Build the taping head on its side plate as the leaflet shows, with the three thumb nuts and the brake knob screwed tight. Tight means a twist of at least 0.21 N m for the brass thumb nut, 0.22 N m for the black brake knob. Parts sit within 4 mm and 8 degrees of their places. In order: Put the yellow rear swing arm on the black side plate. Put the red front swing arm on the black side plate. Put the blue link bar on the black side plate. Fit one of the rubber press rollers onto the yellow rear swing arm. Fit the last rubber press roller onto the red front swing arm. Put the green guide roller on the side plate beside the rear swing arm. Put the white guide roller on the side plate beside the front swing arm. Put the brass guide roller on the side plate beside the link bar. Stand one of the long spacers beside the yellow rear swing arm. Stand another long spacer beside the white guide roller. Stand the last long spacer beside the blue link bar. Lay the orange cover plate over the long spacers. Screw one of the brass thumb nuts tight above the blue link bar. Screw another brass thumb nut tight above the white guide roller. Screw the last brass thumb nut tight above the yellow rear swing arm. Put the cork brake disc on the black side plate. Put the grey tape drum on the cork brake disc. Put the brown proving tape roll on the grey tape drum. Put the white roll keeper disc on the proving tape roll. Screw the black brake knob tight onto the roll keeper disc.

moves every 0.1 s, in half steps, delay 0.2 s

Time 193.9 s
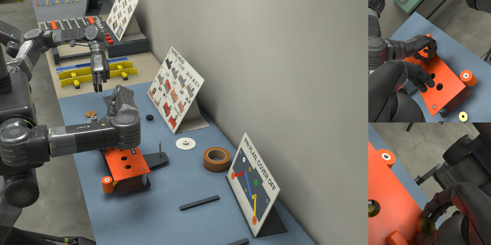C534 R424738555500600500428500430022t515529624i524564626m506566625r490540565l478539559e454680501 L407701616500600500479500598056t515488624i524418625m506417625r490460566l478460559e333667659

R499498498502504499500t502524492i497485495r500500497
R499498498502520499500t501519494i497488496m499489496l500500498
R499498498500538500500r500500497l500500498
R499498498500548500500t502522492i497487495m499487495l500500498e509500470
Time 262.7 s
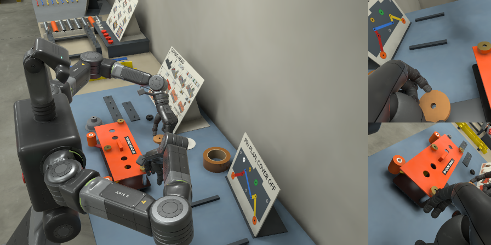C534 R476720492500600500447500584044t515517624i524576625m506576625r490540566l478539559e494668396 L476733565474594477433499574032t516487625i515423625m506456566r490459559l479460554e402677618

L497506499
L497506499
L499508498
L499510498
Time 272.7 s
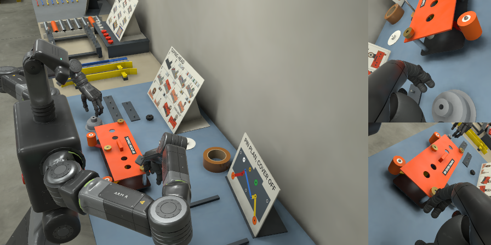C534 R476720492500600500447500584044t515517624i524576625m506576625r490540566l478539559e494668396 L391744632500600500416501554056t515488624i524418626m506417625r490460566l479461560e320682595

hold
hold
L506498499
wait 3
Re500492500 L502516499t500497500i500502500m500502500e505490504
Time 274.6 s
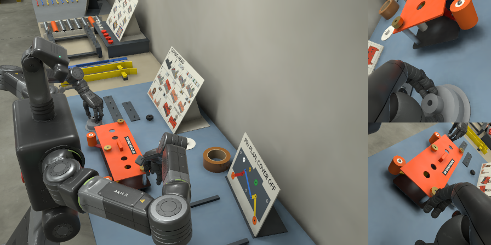C534 R476720492500600500447500585044t515517624i524576625m506576625r490540566l478539559e494667396 L392754632500600500416500554027t515476624i524434626m506433625r490460566l479461560e322682597

Lt499500500m500505500
L502498499501500502500t500494499i499506499m500502499
Lt501485496i499511498m500505497r500500498l500500498
Lt502481495i499511498m500506497r500500497l501500497
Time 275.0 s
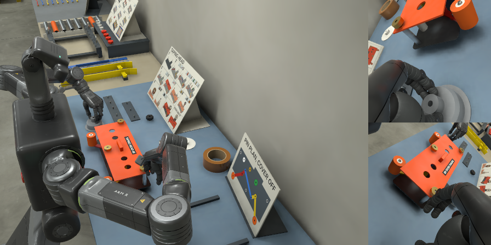C534 R476720492500600500447500584044t515517624i524576625m506576625r490540566l478539559e494667396 L392754632500600500416500554024t515475625i524435625m506437626r490460566l479461560e322682597

Lr500500497
Lt502481495i498511497m500507498r500500497l501499497
L501488497m500507497r500500497
L501470497t502480494r500500497l500500498
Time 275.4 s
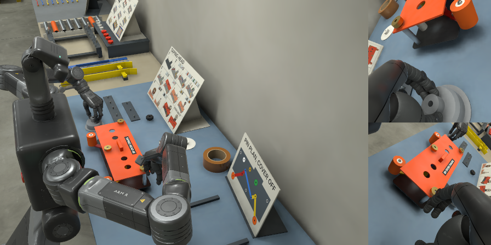C534 R476720492500600500446500584044t515517624i524576625m506576625r490540566l478539559e494667396 L392754632500600500416500554021t515474625i525437626m506437625r490460563l479461557e322681597

L502448499i498512496r500500497l500500498
L502426499m499508497l500500498
L504406498500502500500t503478493i497513495m499509496r500499497l500499498
L506386495500506500500t503476492i497514495m499510496l500499498e494498497
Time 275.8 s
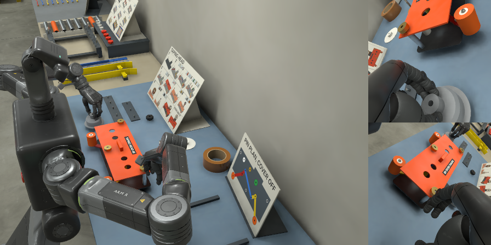C534 R476720492500600500447500584044t515517624i524576625m506576625r490540566l478539559e494668396 L392747632500600500416500554021t515473624i525438626m507437625r490460559l479460554e321681596

L524384481500510500500t504476492
L553394459500514500500r500499499l500499499
L586424435498518501500m500509496
L607460420498520501500
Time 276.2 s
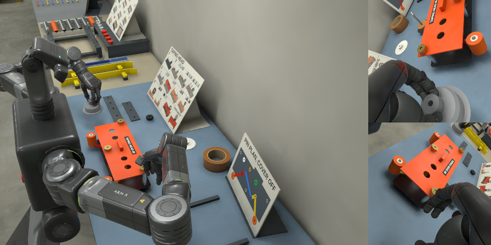C534 R476720492500600500447500585044t515517624i524576625m506576625r490540566l478539559e494668396 L394726630500600501418500558020t515473624i524437626m506438625r490459557l478459552e320680595

L617486412498520501500i497515495r499499499
L617496409500520500500
L616500410500520500500
L617500408499520498500
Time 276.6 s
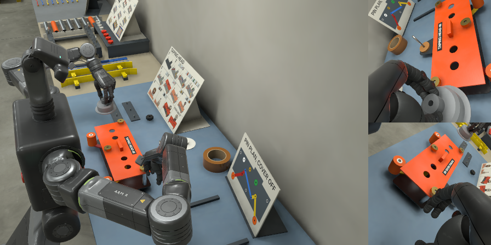C534 R476720492500600500447500585044t515517624i524576625m506576625r490540566l478539559e494668396 L412718616500600500426500567020t515473624i524437626m506438625r490458556l478458551e328677603

L617498408499520498500
L617498408499520498500
L616498410499518498500
L612498412499518498500e632490533
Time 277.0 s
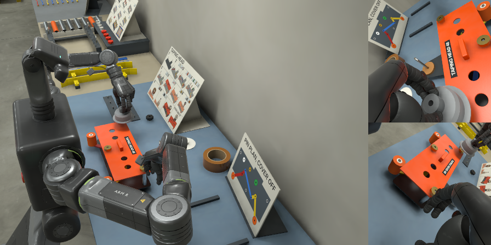C534 R476720492500600500446500584044t515517624i524576625m506576625r490540566l478539559e494668396 L437719596499600500437499578020t515473624i524437626m506438625r490458556l478458551e346675614

L606498418502518499500e631486522
L596498425502516499500e623488510
L585498433499512498500e611490501
L572498442499510498500
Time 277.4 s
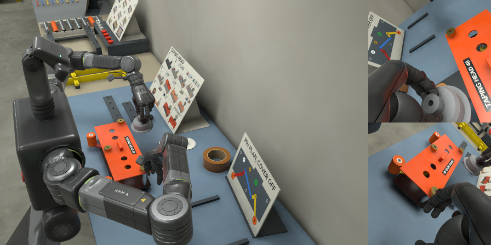C534 R476720492500600500446500584044t515517624i524576625m506576625r490540566l478539559e494667396 L459719579499600500448499585020t516473624i524437626m506438625r490458556l478458551e372674621

L559498453501508497500
L544506463
L529510474
L517514485
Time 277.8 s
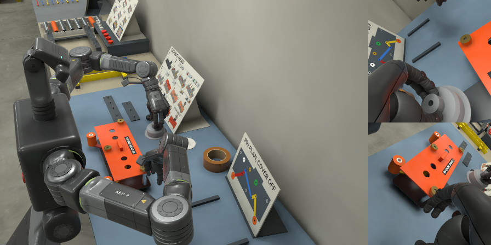C534 R476720492500600500447500584044t515517624i524576625m506576625r490540566l478539559e494668396 L473719569499600500454499589020t516473624i524437626m506438625r490458556l478458551e392672620

L508510494
hold
L499500498
hold
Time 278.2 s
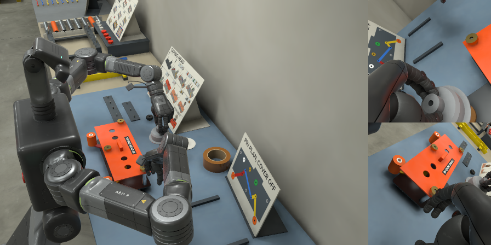C534 R476720492500600500446500584044t515517624i524576625m506576625r490540566l478539559e494668396 L477721566500600500454499589020t516473624i524437626m506438625r490458556l478458551e398673619

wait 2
Li497516494m500508497r500499500
L496496500
L493496499
hold
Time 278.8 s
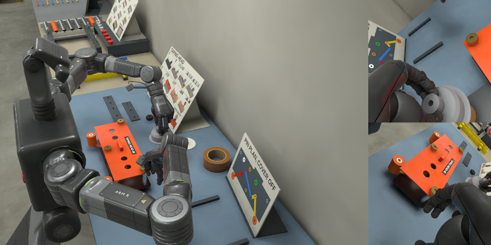C534 R476720492500600500447500584044t515517624i524576625m506576625r490540566l478539559e494668396 L477722566500600500454500589020t516473624i524437626m506438625r490458556l478458551e398673619

hold
hold
L499500498498500501500
L501504497496500502500
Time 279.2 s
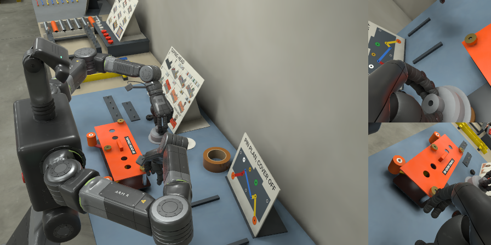C534 R476720492500600500447500584044t515517624i524576625m506576625r490540566l478539559e494668396 L476722566500600500454500589020t515473624i524437626m506438625r490457556l478458551e397673620

L501508497495500503500
L501510497495500503500
L499510498
L499510498
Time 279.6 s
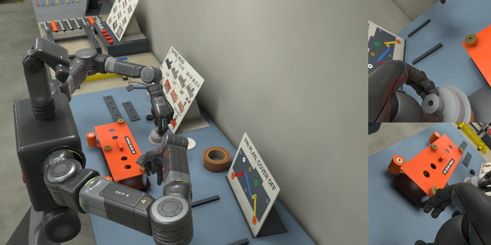C534 R476720492500600500447500584044t515517624i524576625m506576625r490540566l478539559e494668396 L476723566499600498454501589020t515473624i524437626m506438625r490457556l478458551e397674619

L497510499
L497508499
L499506498
L499504498
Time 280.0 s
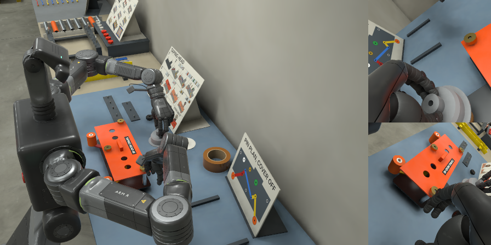C534 R476720492500600500447500584044t515517624i524576625m506576625r490540566l478539559e494668396 L476725565498600497454502589020t515473624i524437626m506438625r490457556l478458551e398675619

L499504498
L497504499
hold
L499500498t502477493i497517494
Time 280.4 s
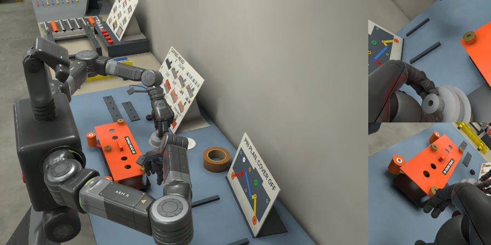C534 R476720492500600500447500584044t515517624i524576625m506576625r490540566l478539559e494668396 L476727565498600497454502589020t515473624i524437626m506438625r490457556l478458551e398676619

hold
hold
hold
L497522499
L497548499
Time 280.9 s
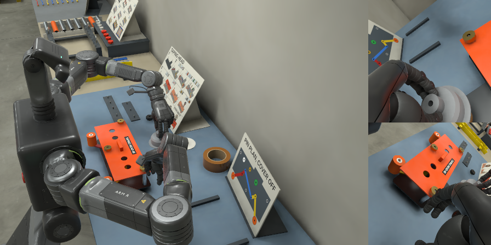C534 R476720492500600500447500584044t515517624i524576625m506576625r490540566l478539559e494668396 L476727565498600497454502589021t515473624i523437626m506438625r490457556l478458551e398676619

L497570499e504524498
L500572500e505524497
L500558500e505520497
L497538499e504512498
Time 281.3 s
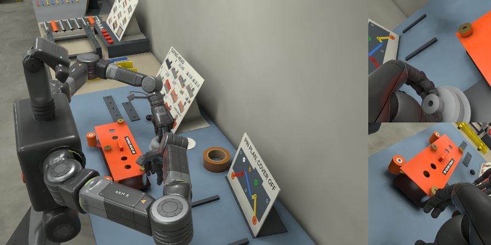C534 R476720492500600500447500584044t515517624i524576625m506576625r490540566l478539559e494668396 L476736565498600497454502589021t515473625i523437626m506438625r490457556l478458551e398679619

L497520499
L497512499
hold
L499500498
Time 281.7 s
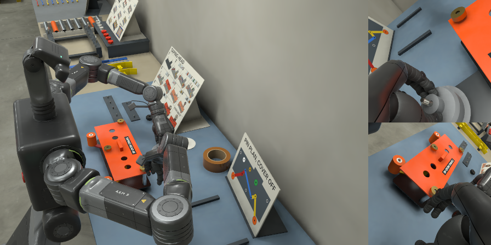C534 R476720492500600500447500584044t515517624i524576625m506576625r490540566l478539559e494667396 L476745565498600497454502589021t515473625i523437626m506438625r490457556l478458551e399682619

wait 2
Lt502488497i499509497m500504499
Lt500501500i500501500m500501500
L498498501i500499500m500499500
L498492501t500501500i500498500m500498500
L498470501t500501500i499498500m500497500
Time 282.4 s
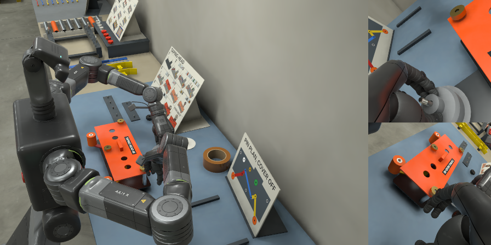C534 R476720492500600500447500584044t515517624i524576625m506576625r490540566l478539559e494667396 L476746565498600497454502589021t515474625i524437626m506438625r490457556l478458551e399682619

L499446498500496500500t500502500i499497500m500497500
L506428499503480501500t500507500i500491500m500492500r500501502l500501501
L515424499504460503500t500509500i500488500m500488500r500502506l501502505
L536438504505440502500t500506500i501491499r500500505l500501504e500458500
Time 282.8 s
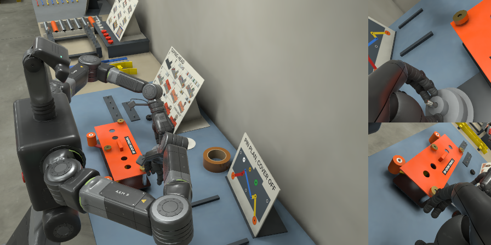C534 R476720492500600500447500584044t515517624i524576625m506576625r490540566l478539559e494667396 L476741566498600497453502588027t515477625i523434626m506435625r490457556l478458551e398680619

L555460505505426504500r500501503e522458495
L569480507505420506500r500500502l500500502
L576494508505420506500r500500502
L580492510505420504500r500500502
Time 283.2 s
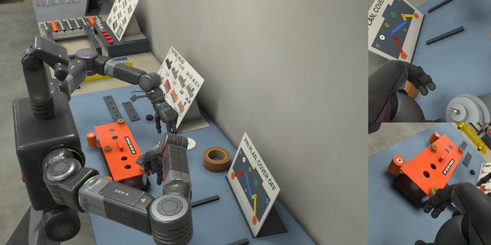C534 R476720492500600500447500584044t515517624i524576625m506576625r490540566l478539559e494667396 L481729566497600499429499571046t515484625i523423626m506423625r490458561l478460555e399673619

L577498509503420505500r500500502l500500502
L576498512504418507500r500500502
L575498510502418508500r500500502
L578500511501418506500t500499500r500501501l501500501
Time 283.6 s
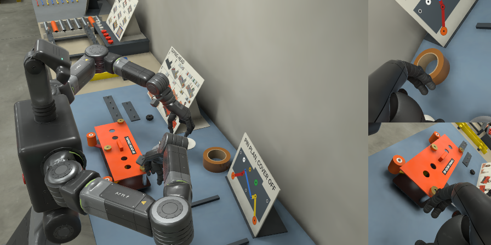C534 R476720492500600500447500584044t515517624i524576625m506576625r490540566l478539559e494668396 L498728569492600499402493516047t515484625i524423625m506423625r490459564l478460557e411668615

L575500510499420507500r500501501e588490440
L576500512499418507500l501501501e588490431
L576500512499418507500e587496421
L572510512497420506500e585514417
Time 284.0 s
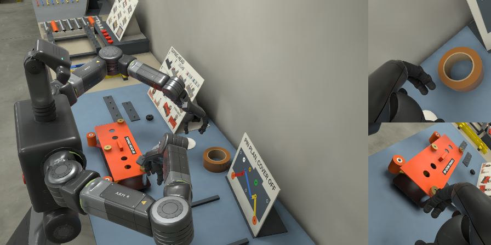C534 R476720492500600500447500584044t515517624i524576625m506576625r490540566l478539559e494668396 L513728571489599493408487462046t515484625i524423625m506423625r490460566l479460559e428666605

L568518510497420506500e580520407
L559534510496420505500
L549546508495420503500
L528564506495426503500
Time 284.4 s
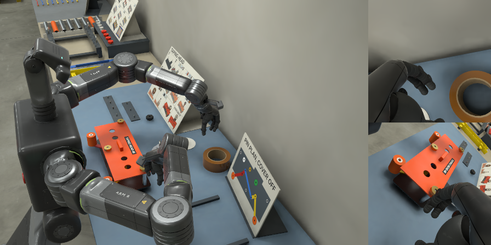C534 R476721492500600500446500584044t515517624i524576625m506576625r490540566l478539559e494668396 L527729573490598486437483424046t515484625i524423625m506423625r490460566l479461560e444667589

L513562502495436503500
L501552502498460501500
L498538501
L497520504
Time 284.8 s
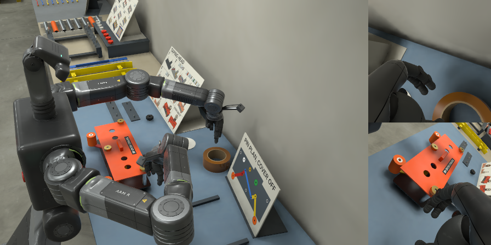C534 R476721491500600500446500584044t515517624i524576625m506576625r490540566l478539559e494667396 L536740574497597478489478403046t515484625i524423625m506423625r490460566l479461560e456677570

hold
hold
hold
L496516502t500497500i500502500m500503500
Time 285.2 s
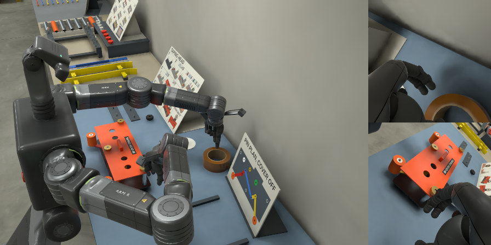C534 R476720491500600500447500584044t515517624i524576625m506576625r490540566l478539559e494667396 L536746574499597478496478403046t515484625i524423625m506423625r490460566l479461560e457680566

L496534502t500495500i500505500m500505500
L496542502t500494500m500505500
L499534503t500495500i500505500m500505500
L496526502t500495500i500504500m500505500
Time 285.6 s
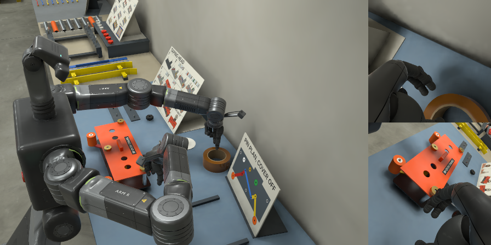C534 R476720491500600500447500584044t515517624i524576625m506576625r490540566l478539559e494667396 L536749574499597478496478403041t515481625i524425625m506425625r490460566l479461560e457682565

L496518502t500495500i500504500m500505500
L496508502t500495500i500504500m500505500
Lt500494500i500504500m500505500
Lt500494500i500504500m500505500
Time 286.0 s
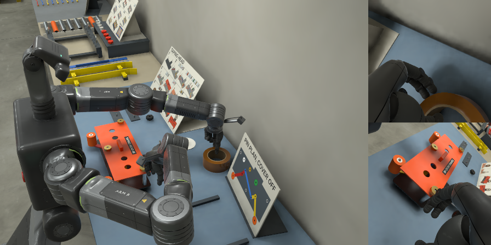C534 R476720491500600500447500585044t515517624i524576625m506576625r490540566l478539559e494667396 L537755574499597478495478403029t515475625i524431625m506432625r490460566l479461560e457686563

Lt500495500i500505500m500505500
Lt500494500i500505500m500501500
Lt500499499i500505500
Lt501492497i499502499m500504498
